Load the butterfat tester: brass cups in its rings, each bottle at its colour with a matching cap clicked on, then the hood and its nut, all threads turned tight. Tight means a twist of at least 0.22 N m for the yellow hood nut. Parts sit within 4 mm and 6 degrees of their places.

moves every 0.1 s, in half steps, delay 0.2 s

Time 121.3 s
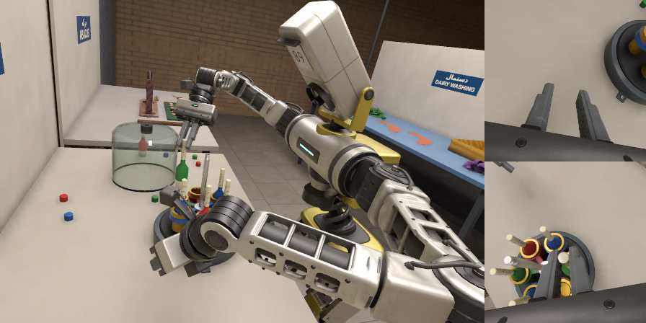C523 R472578438485577438403500523012e499545541 L479603361453577544569500572030e572560312

R499500502
hold
hold
hold
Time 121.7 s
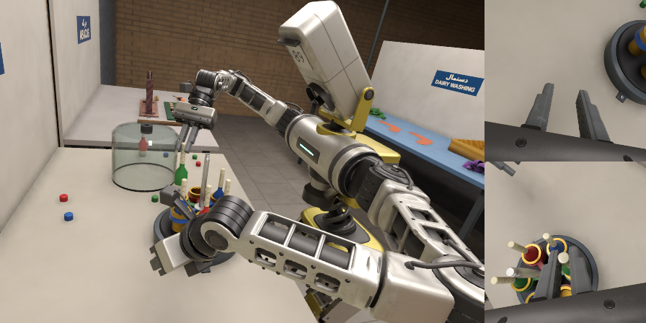C523 R472579437485577438403500523012e498545541 L479603361453577544569500572030e572560312

R500506500
R500514500
R500520500
R500524500
R500530500
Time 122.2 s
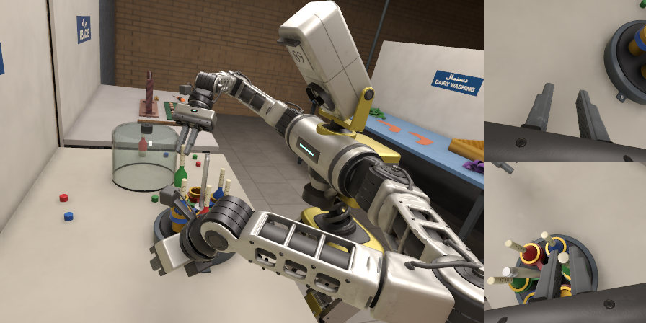C523 R472581437485577438403500523012e498546541 L479603361453577544569500572030e572560312

R499536502
R499542502
R502544501e499510502
R503538499e499506502
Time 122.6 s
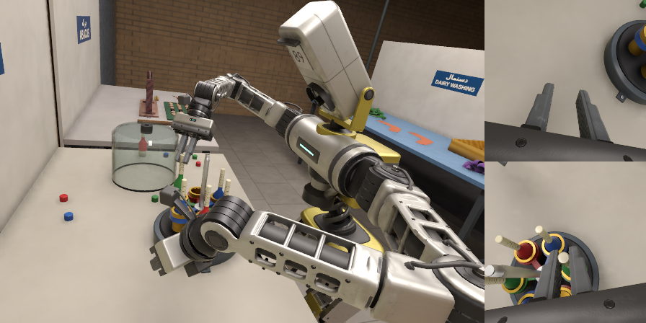C523 R472589437485577438403500523012e498549541 L479603361453577544569500572030e572560312

R500530500e498506499
R500520500
R500512500500500500518
hold
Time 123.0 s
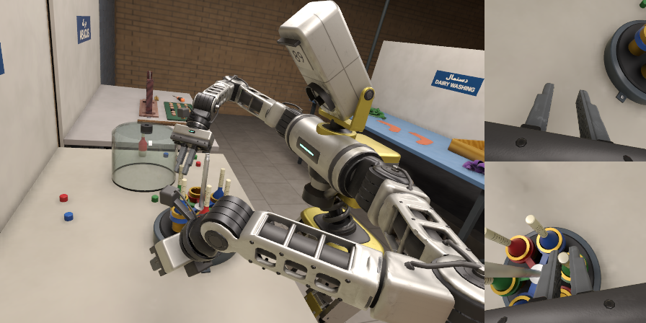C523 R472596437485577438403500524012e497550541 L479603361453577544569500572030e572560312

hold
hold
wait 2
R500484500
R500466500
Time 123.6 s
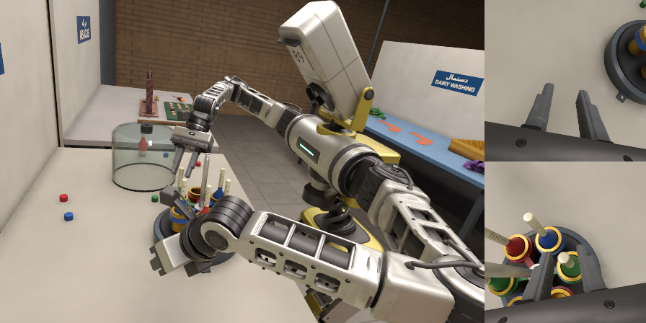C523 R472597437485577438403500524030e497551541 L479603361453577544569500572030e572560312

R499456502
R496456509500502500500
R484468532498506499500
R470480556497510501500
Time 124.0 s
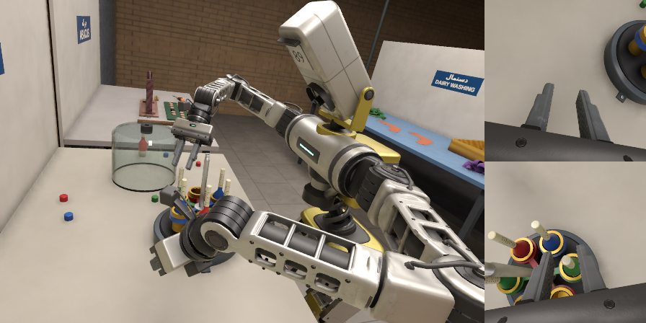C523 R472588438484577438403500524030e498548542 L479603361453577544569500572030e572560312

R459490578497516501500
R453494591497518501500
R452498597497520501500
R451500599497520501510
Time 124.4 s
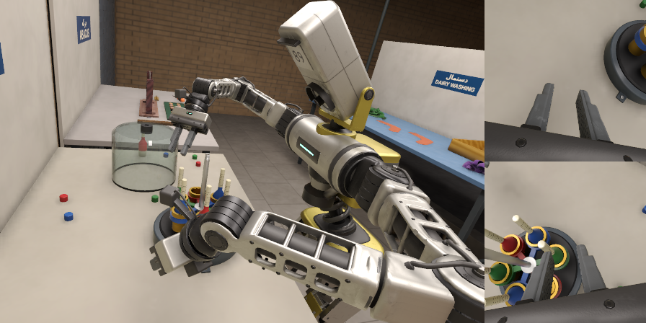C523 R463585453478575438406500534030e508553552 L479603361453577544569500572030e572560312

R450502598499520502500
R450502598500522500500
R450500596500522500500
R450498596500522500500
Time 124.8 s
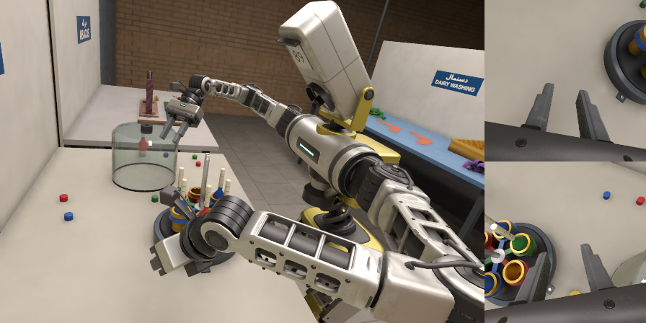C523 R453585475468574441413500548040e519559559 L479603361453577544569500572030e572560312

R450498598503522499500
R451500599503524499500
R450500598503524499500
R449498600503524499500
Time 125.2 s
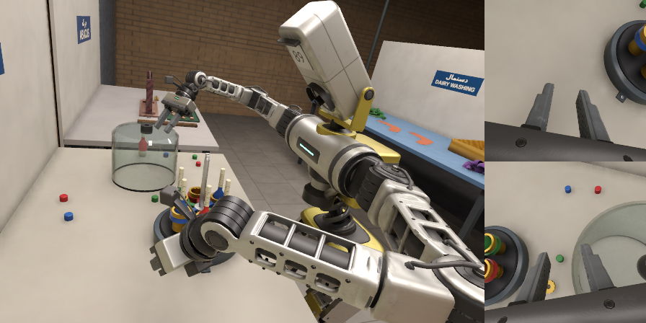C523 R442585496459575448422500563040e524561561 L479603361453577544569500572030e572560312

R450500598501526498500
R450504598501526498500
R450506598503526499500
R450510598503526499500
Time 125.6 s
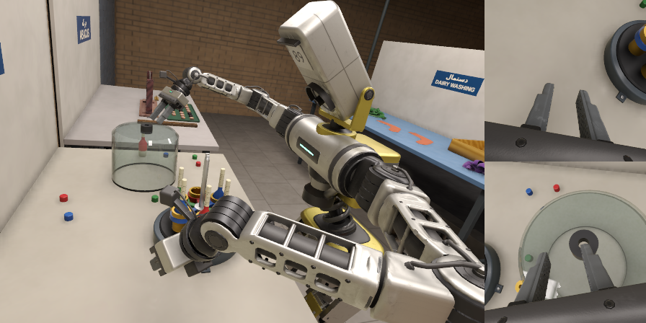C523 R431585518451576457435501576040e525561561 L479603361453577544569500572030e572560312

R450516598503526499500
R449520595503526499500e477488488
R449526593501526498500
R452532592500526500500
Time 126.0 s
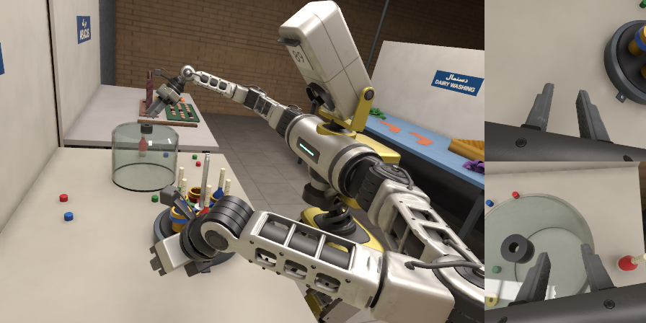C523 R419588540445577469451500587040e521560560 L479603361453577544569500572030e572560312

R455540587502524501500
R459540578501522503500e464494478
R469532558501516503500
R479520539501510503500
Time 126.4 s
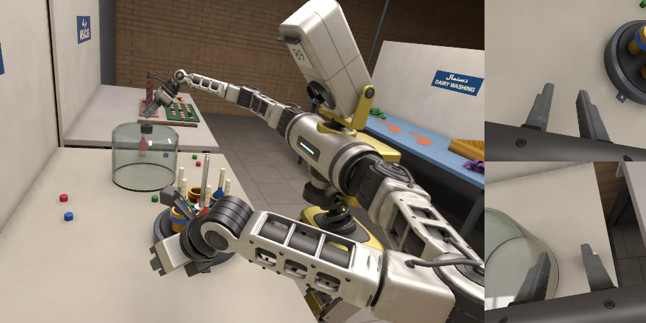C523 R410597558440577478467501594040e513559556 L479603361453577544569500572030e572559312

R489512517
R496504504500502500500
hold
hold
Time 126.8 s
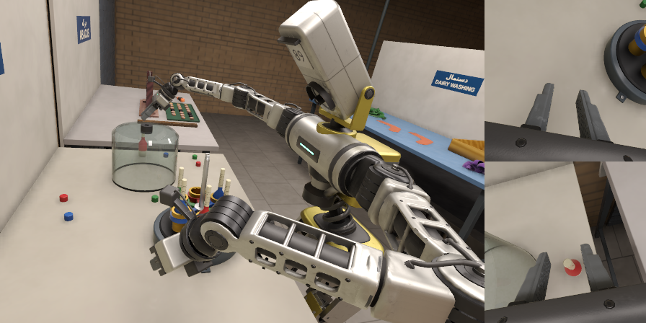C523 R407599564439577481472500596040e510559554 L479603361453577544569500572030e572560312

R499512497
R500524496
R502538496
R501544498
R500540500
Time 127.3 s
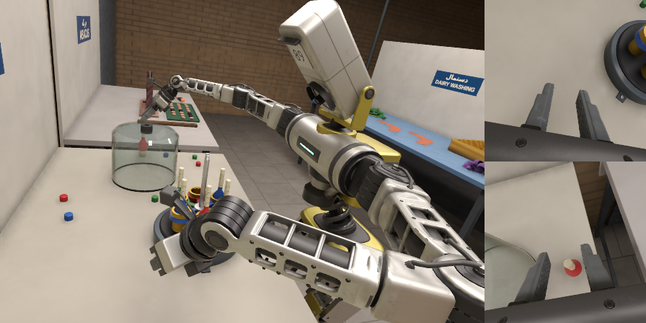C523 R407603563439577482471500596040e510560554 L479603361453577544569500572030e572560312

R500532500
R500520500
R499510502500500500460
R500506500
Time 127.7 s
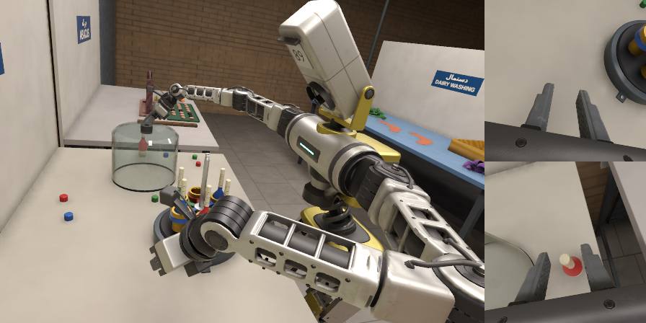C523 R407611563439577482472500596040e510562554 L479603361453577544569500572030e572560312

hold
hold
R500502500500500500500
hold
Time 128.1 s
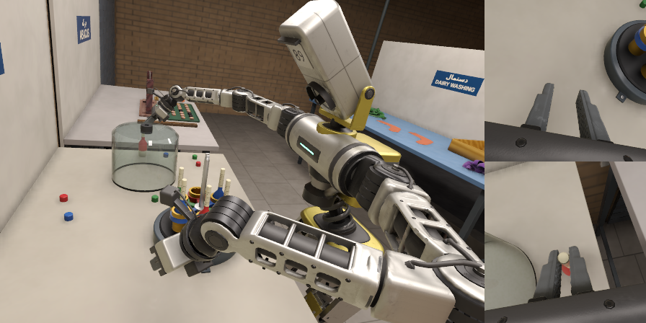C523 R407612563438577482472500596012e510562554 L479603361453577544569500572030e572560312

hold
R500484500
R500462500
R501430498
R504406496500498500500
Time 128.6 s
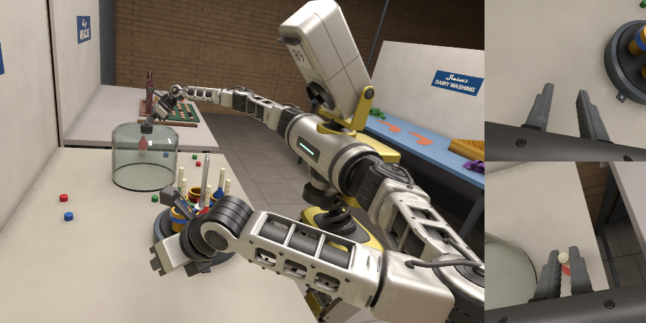C523 R407608563439577482471500596012e510561554 L479603361453577544569500572030e572560312

R509396491500496500500
R513392487500494500500
R519394480500492500500
R525396472500490500500e509470500
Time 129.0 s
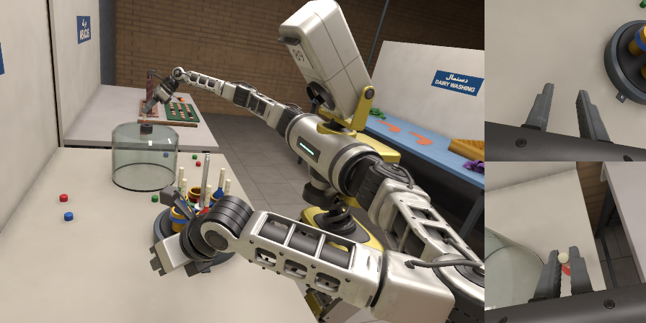C523 R409586561439577480469500595012e511556554 L479603361453577544569500572030e572560312

R536402462499486502500
R546410451499482502500
R553424442500476500500
R560436429500472500500
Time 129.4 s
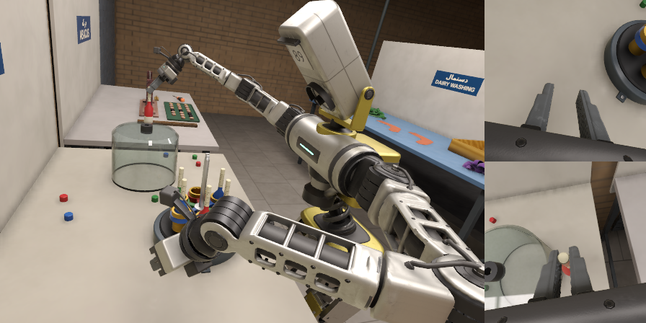C523 R417565553441576474460500592012e514552556 L479603361453577544569500572030e572560312

R565452418498470499500
R568468411498468499500
R568484407498466499500
R567494404498464499500
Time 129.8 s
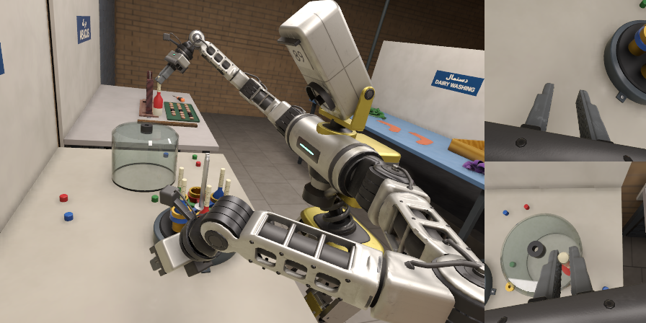C523 R431554537448577463441499581012e519553558 L479603361453577544569500572030e572560312

R565502400498464499500
R561510399500464500500
R559516398500464500500
R558520397498464499500
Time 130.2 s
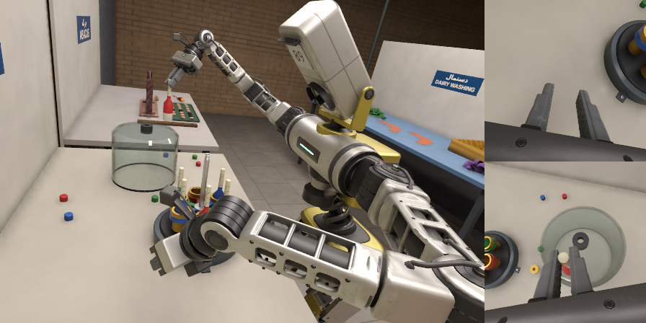C523 R445554516459577451422499563012e522556560 L479603361453577544569500572030e572560312

R555524398498464499500
R553528397498464499500
R551532396499464497500
R552534399499464497500e483488489
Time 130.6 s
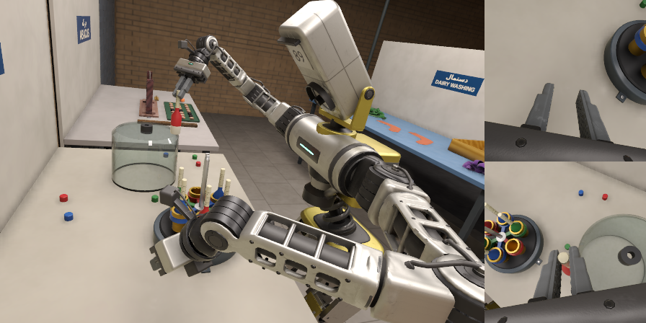C523 R457559494473577442409499541012e521556560 L479603361453577544569500572030e572560312

R553536401498466499500e483484489
R554536404497466501500e481484488
R555540407498466499500
R556544409500466500500
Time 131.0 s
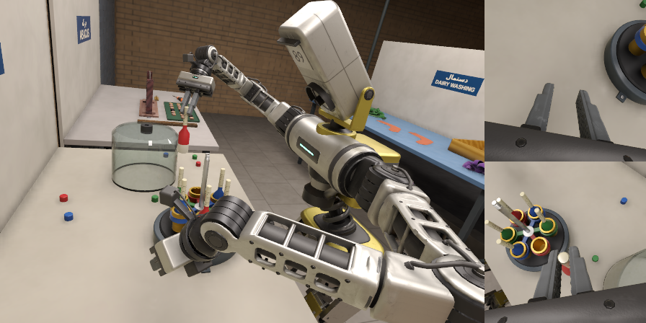C523 R468566473490577437401499516012e517553557 L479603361453577544569500572030e572560312

R558544415500468500500
R555542425498470499500
R542534443498476499500
R528522462500486500500
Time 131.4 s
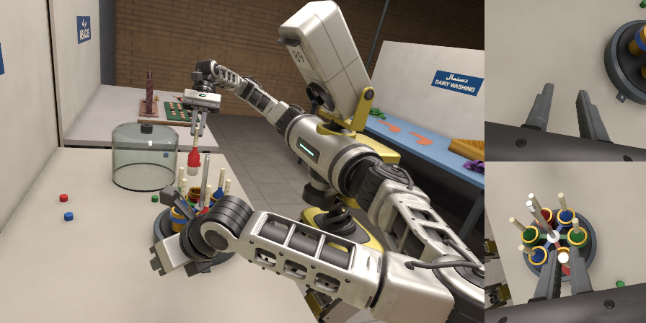C523 R481576454505577436400500491012e510550552 L479603361453577544569500572030e572560312

R513510482500494500500
R504504496
hold
hold
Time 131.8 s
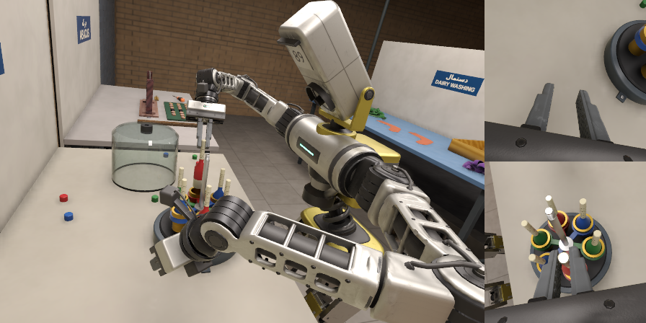C523 R485579449510577437401500485012e507549550 L479603361453577544569500572030e572560312

R498506499
R497514501
R499520502
R502522501
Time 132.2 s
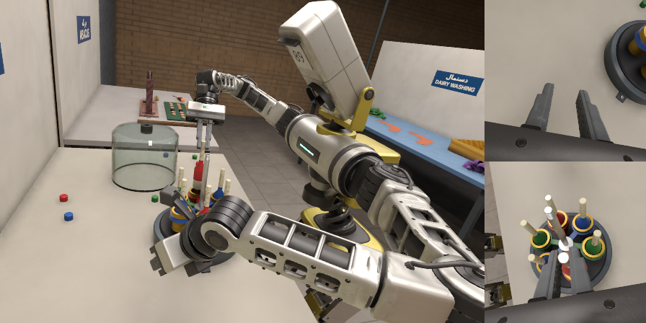C523 R484580449509577437401500485012e507550550 L479603361453577544569500572030e572560312

R500528500
R498536499
R500542500e503506504
R500544500e503504504
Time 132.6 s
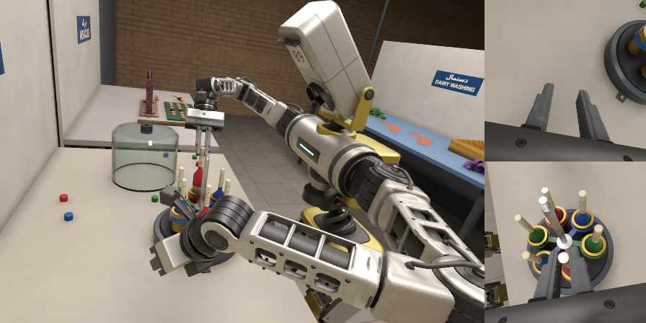C523 R484587449510577437401500485012e507552550 L479603361453577544569500572030e572560312

R500538500
R501532503
R501520503
R500510500500500500518
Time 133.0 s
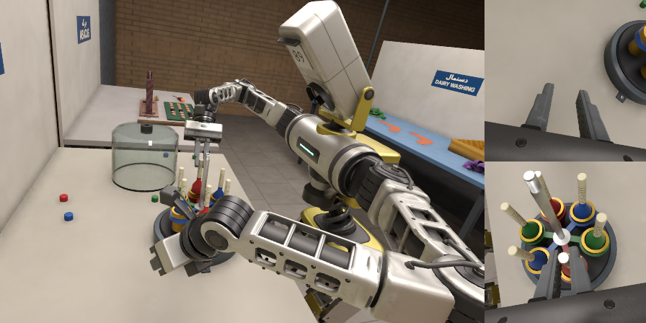C523 R484595449510577436401500485012e507554551 L479603361453577544569500572030e572560312

hold
R500502500
hold
hold
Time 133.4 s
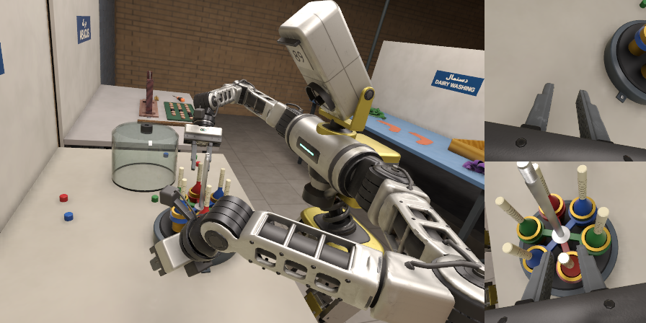C523 R484597449510577436401500485030e507554551 L479603361453577544569500572030e572560312

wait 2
R500484500
R500466500
R499456502
R498458508
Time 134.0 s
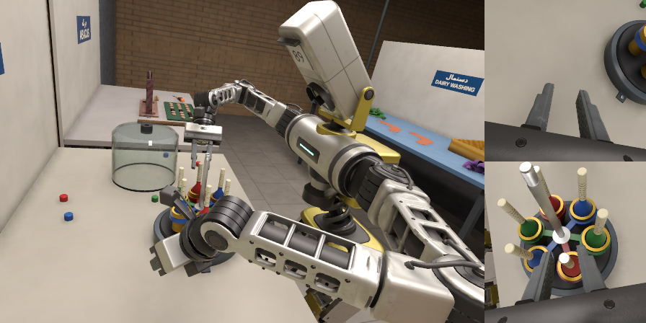C523 R484593449510577436401500485030e507553551 L479603361453577544569500572030e572560312

R498480530504500500500
R497502556509500500500
R495522582513502502500
R492536597516502503500
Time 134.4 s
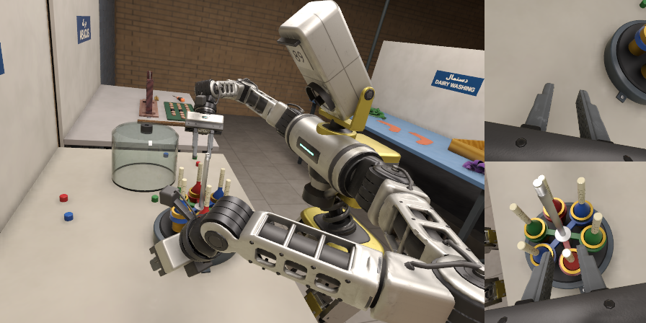C523 R484589456509579439401500485030e511554554 L479603361453577544569500572030e572560312

R494544602517502502500
R492546601517502502512
R492546601519502503500
R492546601519500503500
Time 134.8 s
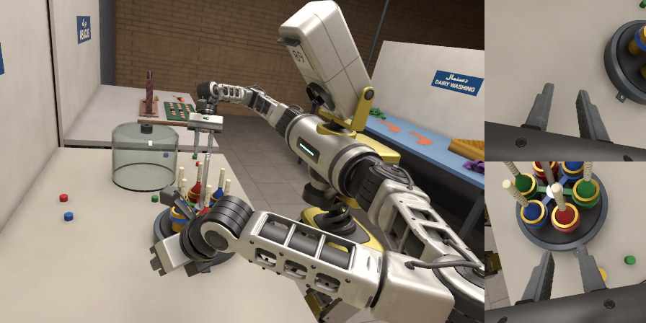C523 R482597478507585448401500487042e524561561 L479603361453577544569500572030e572560312

R491548600521500502500
R491548600521500502500e540522509
R491546600521500503500e540522509
R488546601521500503500e535518506
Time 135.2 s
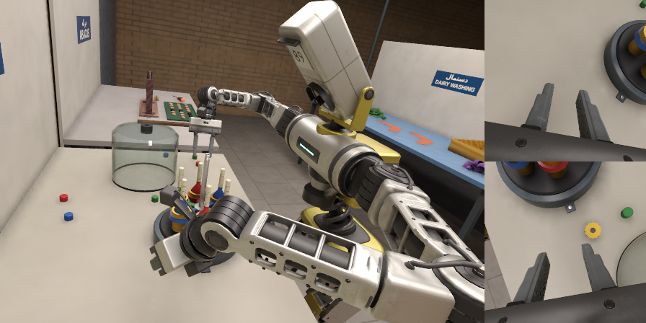C523 R480607500505592461401500487042e535566564 L479603361453577544569500572030e572560312

R488546601520500501500e531514504
R488544601519498503500
R486544600519498503500
R486544600519498503500
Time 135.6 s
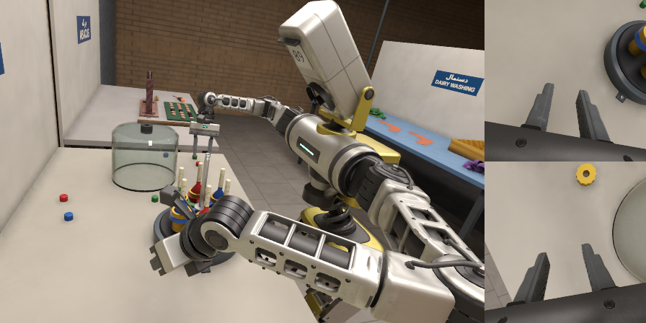C523 R478617522503597475401500486042e542569566 L479603361453577544569500572030e572559312

R484542599516498503500
R484542599514498503500e506504501
R484542595513498502500e500504500
R484538586510498503500e496498500
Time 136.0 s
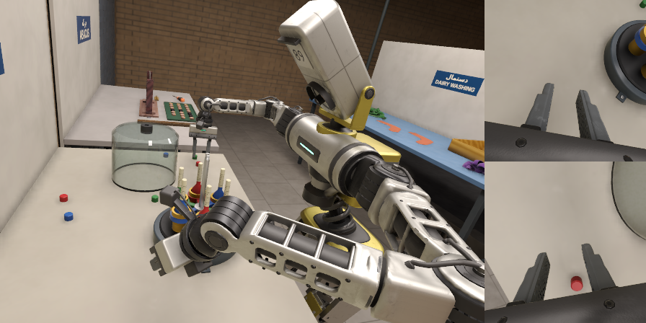C523 R475627544502599486401500485042e544569566 L479603361453577544569500572030e572560312

R490530564506500501500e494498499
R495520542504500500500
R495508520
hold
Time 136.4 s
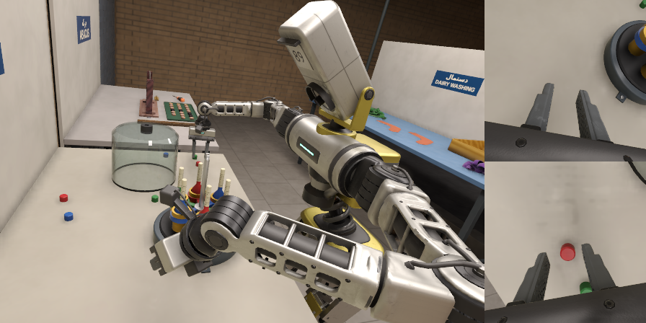C523 R472634559502600491401500484042e543569566 L479603361453577544569500572030e572560312

R500500500
hold
R500502500
R501514498
R502526496
R501534498
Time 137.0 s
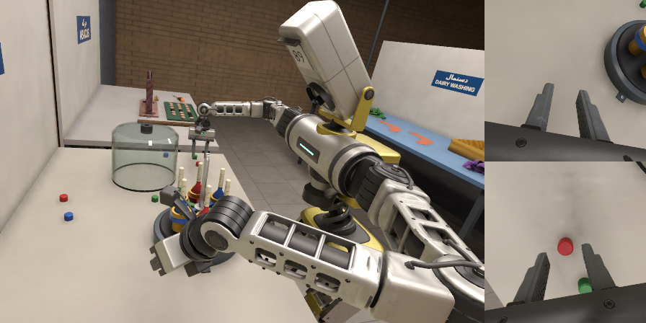C523 R472635559502600491401500484042e543569566 L479603361453577544569500572030e572560312

R500538500
R500528500
R500516500500500500460
R500506500500500500460
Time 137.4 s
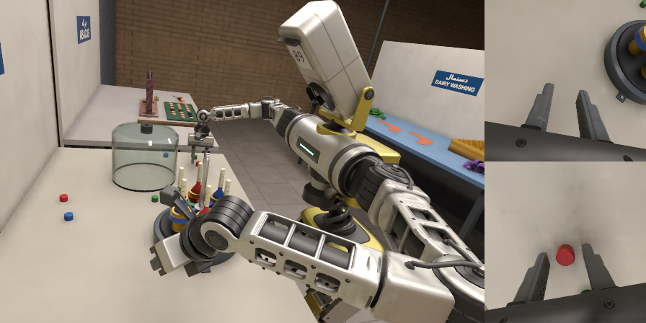C523 R472642559502600491401500484042e541569566 L479603361453577544569500572030e572560312

R500502500500500500463
hold
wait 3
R500484500
R499464497500504500500
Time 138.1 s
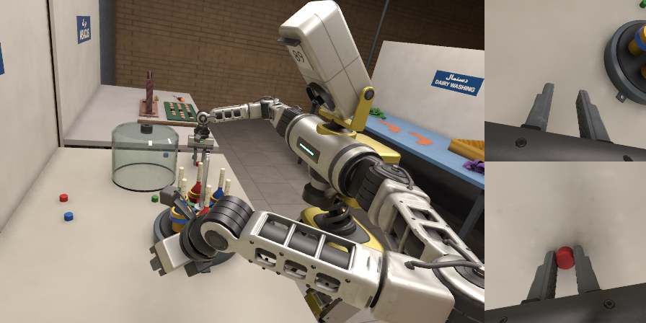C523 R472643559502600491401500484022e541568566 L479603361453577544569500572030e572560312

R501442485500516500500
R502426470500526500500
R502424450500532500500e515510501
R506430434500536500500
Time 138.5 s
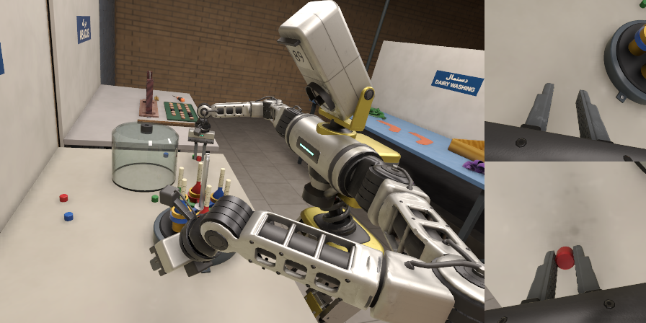C523 R472631556500600491400500495022e544569566 L479603361453577544569500572030e572560312

R509438422498536499500
R510446416498536499500
R511450410498538499500
R514454409498538499500
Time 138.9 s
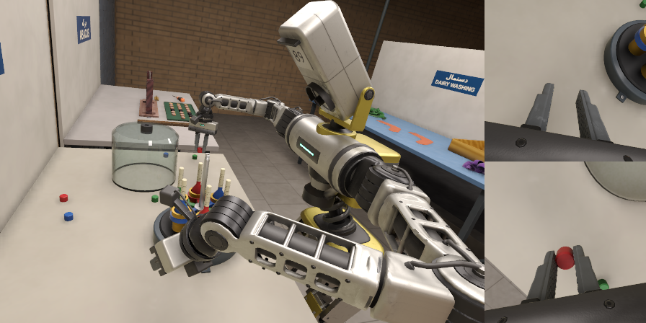C523 R474617540498600492402499522022e544569566 L479603361453577544569500572030e572560312

R515458407500536500500
R517460403498536499500
R519460402499538497500
R521462403498538499500
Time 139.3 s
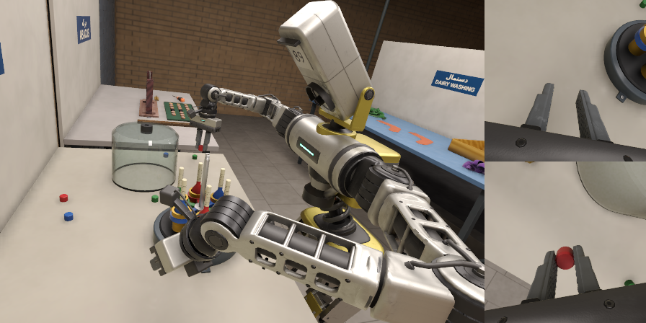C523 R478608519495600493412499547022e537566565 L479603361453577544569500572030e572560312

R521464403498538499500
R521464403498538499500
R524464402500536500500e424458465
R524466402500536500500e421448457
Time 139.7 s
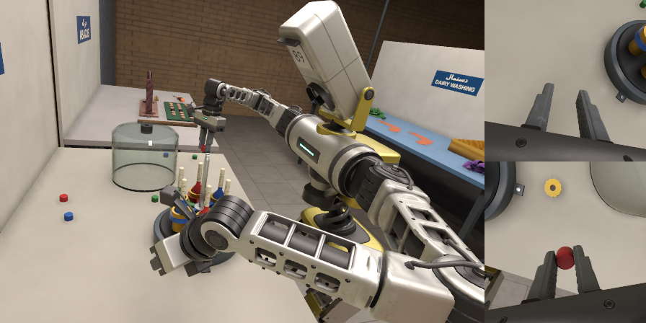C523 R482599498494600494429500570022e523560561 L479603361453577544569500572030e572560312

R525466403498538499500e424442447
R526470401498538499500
R526470401498538499500
R525470401498538499500
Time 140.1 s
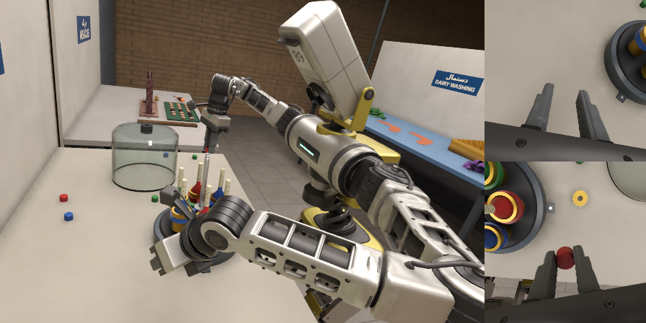C523 R488592477492600496450499587022e506548549 L479603361453577544569500572030e572560312

R526472401498538499500
R526476401500538500500e455436397
R525478401500536500500e465438394
R522482402498536499500e474450394
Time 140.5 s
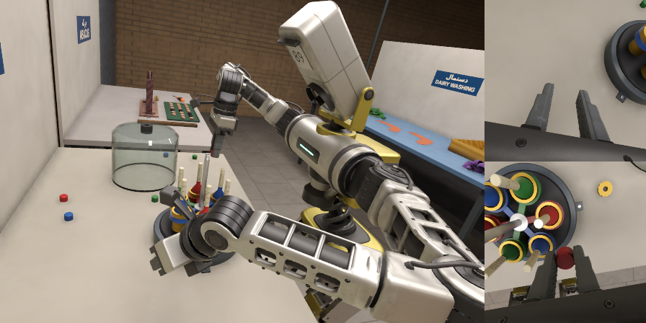C523 R494586455491600499477499597022e493534528 L479603361453577544569500572030e572560312

R519488402498538499500e483460394
R515496402500538500500e491466393
R505506404500534500500
R497514411497530501500
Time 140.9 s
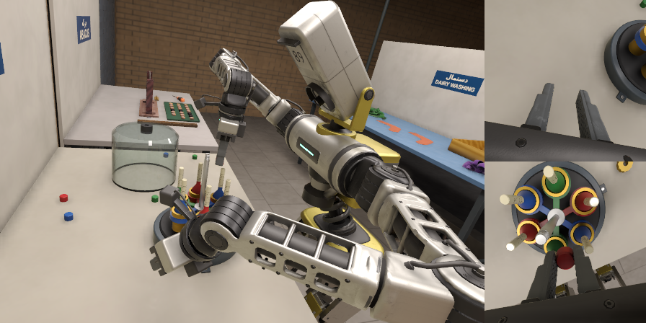C523 R498583433491600501505499600022e489525504 L479603361453577544569500572030e572560312

R492518436497524501500
R491516460500516500500
R492510480
hold
